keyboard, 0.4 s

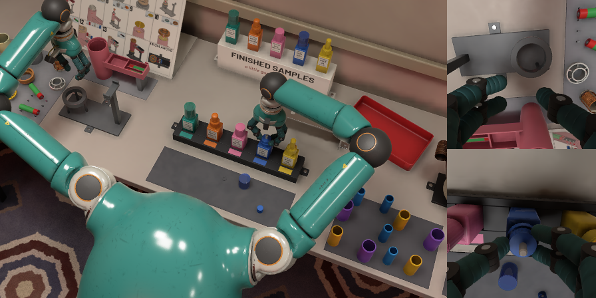R 146 1413 970, -1 100 2, 96 1 -28, 19, tips 0 -19 145, 12 17 147, -12 17 147. L -411 1337 1146, 0 100 0, -86 0 50, 28, tips 0 23 146, 12 -22 147, -12 -22 146. Base. Camera 1520, 1 84 55, 100 -2 0

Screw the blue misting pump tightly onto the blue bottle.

R> a1 w1 e7 z9 thumb 0 -13 3 index 0 11 2 middle 0 13 2
